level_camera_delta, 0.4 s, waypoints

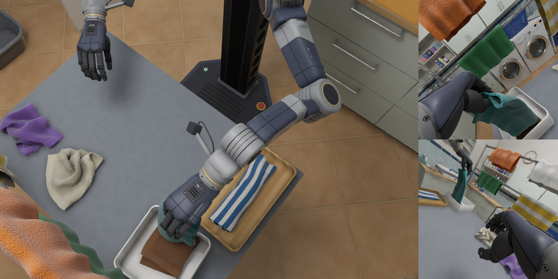R -304 907 581, 8 86 -50, -9 -50 -86, 50, tips 15 14 124, 21 79 126, 4 80 126, -12 80 121, -27 82 110. L -79 815 144, -27 93 -25, 69 37 62, 1, tips 14 -43 123, 22 -55 127, 4 -63 126, -12 -72 121, -27 -77 109. Base. Camera 1099, 0 93 37, 100 0 0

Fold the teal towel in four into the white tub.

R500500500500500500499t500499500i500500500m499500500r500500500l500500500 L500502500500500500499t506469483i496524489m500500500r500501501l500500500 B500500500
